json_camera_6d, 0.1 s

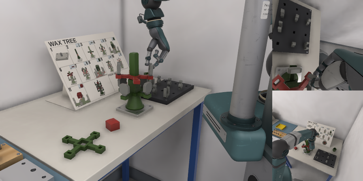R 57 -104 986, -45 89 2, 86 43 27, 3, tips 15 34 126, 16 61 126, 6 44 66. Base. Camera 1220, 1 -94 -34
{"arm": {"position": [0.057, -0.104, 0.986], "rotation": [-0.230, -0.141, 0.963, 0.862, 0.430, 0.269], "gripper": 0.003, "thumb": [0.015, 0.034, 0.126], "index": [0.016, 0.061, 0.126], "middle": [0.006, 0.044, 0.066]}, "base": [0.000, 0.000, 0.000]}

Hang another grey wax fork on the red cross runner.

{"arm": {"position": [0.058, -0.104, 0.987], "rotation": [-0.230, -0.142, 0.963, 0.861, 0.432, 0.270], "gripper": 0.008, "thumb": [0.015, 0.030, 0.126], "index": [0.015, 0.065, 0.126], "middle": [0.006, 0.044, 0.066]}, "base": [0.000, 0.000, 0.000]}
